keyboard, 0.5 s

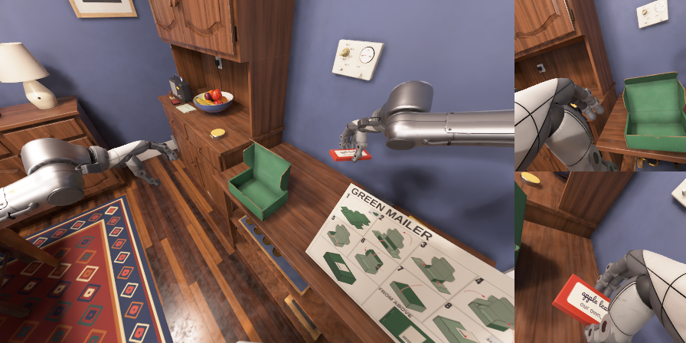R 311 361 509, 0 100 0, -8 0 100, 47, tips 13 16 134, 25 79 135, 7 80 136, -12 80 132. L -289 361 427, 47 86 18, -28 34 -90, 75, tips 11 -5 134, 25 -97 135, 6 -96 136, -11 -97 131. Base. Camera 1464, -1 66 75, 100 1 0

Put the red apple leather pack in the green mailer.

R> a108 r4 s12 e18 x15
